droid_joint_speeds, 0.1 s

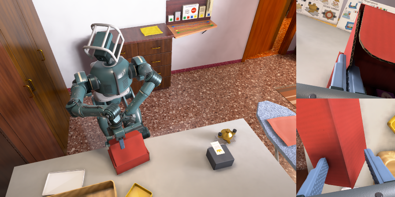R joints 102 16 -75 53 85 -106 -54, 598 -135 972, 10 0 -99, 99 2 10, 62. L joints 111 -5 -131 96 27 -87 134, 589 -19 887, 99 10 -9, 11 -99 5, 2. Torso joints 226. Base. Camera 1257 -236 1836, -69 29 -66, 42 91 -5

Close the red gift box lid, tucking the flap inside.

[-0.04, -0.22, -0.05, -0.48, 0.00, -0.06, -0.27, 0.52, 0.00, 0.00, 0.00, 0.00, 0.00, 0.00, 0.00, 1.00, 0.000, 0.000, 0.000, 0.00]
